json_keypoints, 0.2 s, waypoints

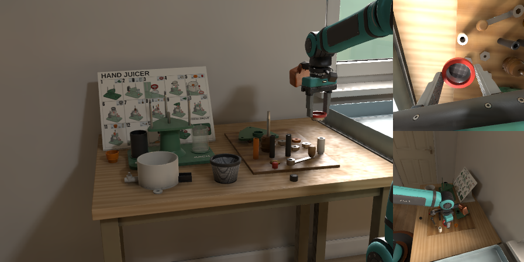R 559 -50 142, 0 -1 -100, -16 99 -1, 58. Camera -672 712 505, 92 -25 -29, -27 -96 -3
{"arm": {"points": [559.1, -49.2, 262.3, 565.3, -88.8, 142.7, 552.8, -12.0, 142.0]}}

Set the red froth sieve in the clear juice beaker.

{"arm": {"points": [576.7, 14.1, 295.2, 589.7, -17.9, 175.2, 563.4, 46.6, 175.3]}}
